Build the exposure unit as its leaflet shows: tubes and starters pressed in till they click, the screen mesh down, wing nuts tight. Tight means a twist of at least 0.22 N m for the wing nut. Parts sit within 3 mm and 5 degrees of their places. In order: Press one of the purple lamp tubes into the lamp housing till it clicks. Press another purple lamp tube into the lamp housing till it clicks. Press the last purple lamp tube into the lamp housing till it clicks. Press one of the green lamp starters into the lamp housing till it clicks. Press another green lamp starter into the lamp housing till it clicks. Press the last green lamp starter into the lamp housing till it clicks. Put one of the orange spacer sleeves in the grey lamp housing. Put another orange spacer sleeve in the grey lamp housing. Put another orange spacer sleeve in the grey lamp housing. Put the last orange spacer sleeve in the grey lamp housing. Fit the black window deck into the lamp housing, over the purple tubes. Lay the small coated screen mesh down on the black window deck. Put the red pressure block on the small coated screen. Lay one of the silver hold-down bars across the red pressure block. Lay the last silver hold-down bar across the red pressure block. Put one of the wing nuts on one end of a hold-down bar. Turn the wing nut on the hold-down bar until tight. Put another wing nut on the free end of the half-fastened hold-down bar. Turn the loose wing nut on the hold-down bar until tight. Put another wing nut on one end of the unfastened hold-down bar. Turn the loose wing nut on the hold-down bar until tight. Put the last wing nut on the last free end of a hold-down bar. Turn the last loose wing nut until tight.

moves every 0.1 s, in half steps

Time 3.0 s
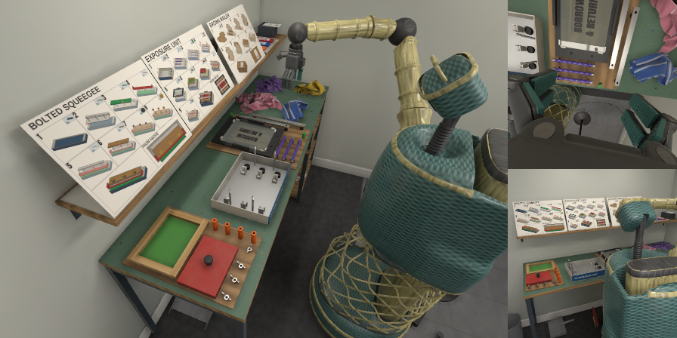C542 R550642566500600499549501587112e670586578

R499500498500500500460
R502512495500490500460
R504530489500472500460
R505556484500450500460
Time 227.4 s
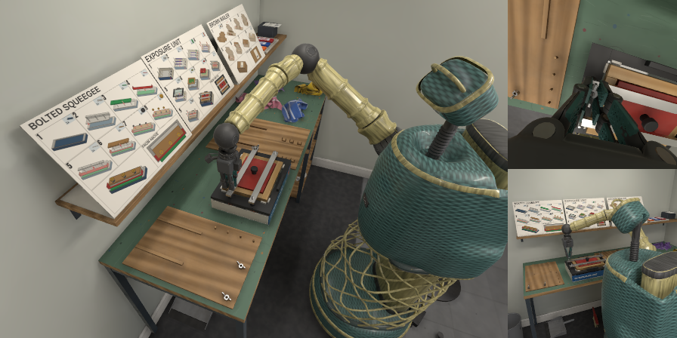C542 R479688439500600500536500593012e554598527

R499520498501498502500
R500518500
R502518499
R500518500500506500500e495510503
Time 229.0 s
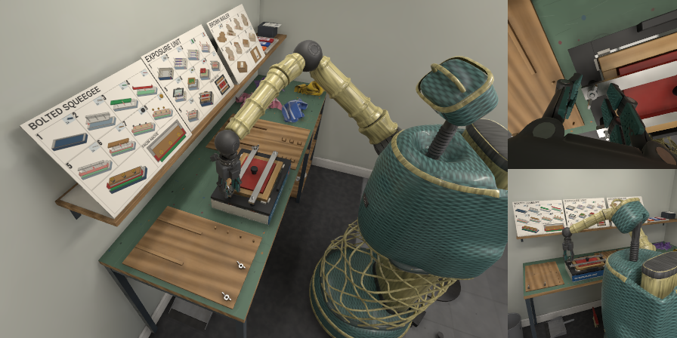C542 R479694439500600500582501557046e555593521

R511488463e496494478
R516480434e493490459
R502484432e485496452
R480494450e478508455
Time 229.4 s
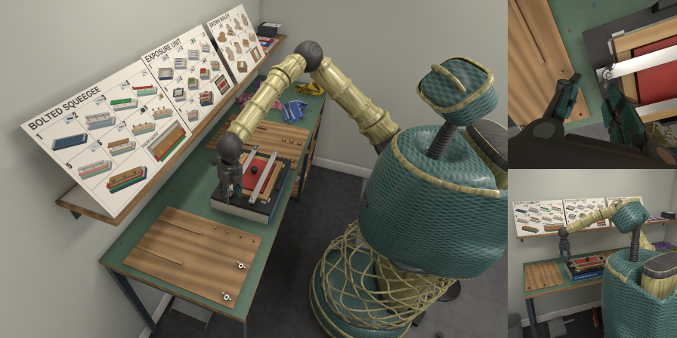C542 R481691428499600500582501557046e553592514

R455502487e476520474
R443502515e479526495
R441500547500500500500e487524515
R449500568e495520530
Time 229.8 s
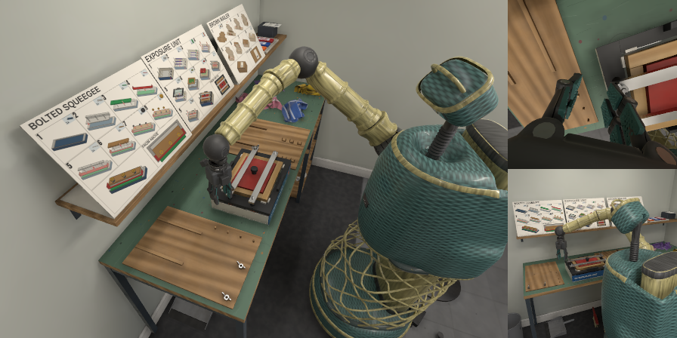C542 R470691430500600500582500557046e549596512

R468502574e505512542
R493500566e513504545
R521498543
R541498515
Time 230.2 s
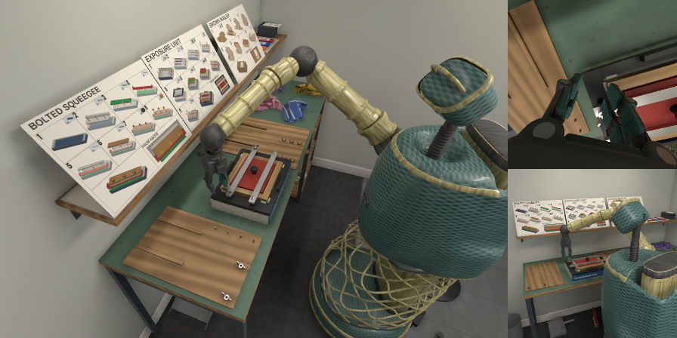C542 R467692443500600499582500557045e552597521

R556500483
R562500454e513478489
R551498432e501484470
R534500425e491488455
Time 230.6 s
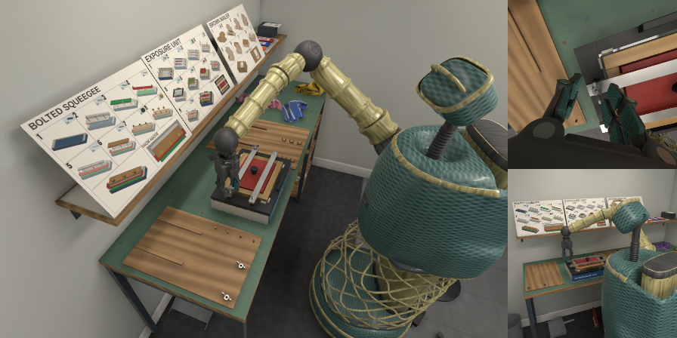C542 R479692435499600500582501557046e555592519

R507500434e484498454
R483500453
R457500486
R443502515
